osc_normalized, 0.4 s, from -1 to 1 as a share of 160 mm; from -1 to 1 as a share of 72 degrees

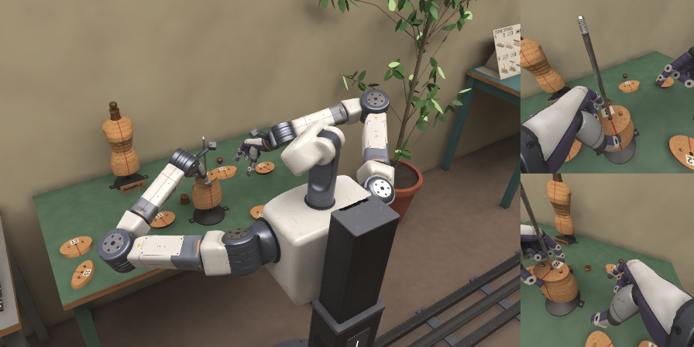R 517 -28 976, 6 42 -90, 100 -6 4, 54, tips 15 0 124, 15 94 125, 6 44 74, -10 40 66, -21 39 59. L 540 117 960, 0 -45 -89, -100 7 -4, 39, tips 15 -9 124, 15 -82 125, 6 -45 63, -10 -42 56, -22 -41 51. Base. Camera -626 592 1889, 69 -42 -59, -51 -86 1

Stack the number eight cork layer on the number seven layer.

[-0.126, -0.457, -0.319, -0.004, 0.009, -0.035, -0.11, 0.000, 0.000, 0.000, 0.000, 0.000, 0.000, 0.000, 0.000, 0.000, 0.000, 0.000, 0.000, 0.000, 0.000, 0.000, 0.001, 0.074, 0.104, 0.000, 0.000, 0.000, -0.39, -0.001, 0.114, -0.002, -0.001, -0.134, -0.002, 0.000, 0.004, 0.043, 0.002, 0.012, 0.028, -0.003, 0.003, 0.018, 0.000, 0.000, 0.000]
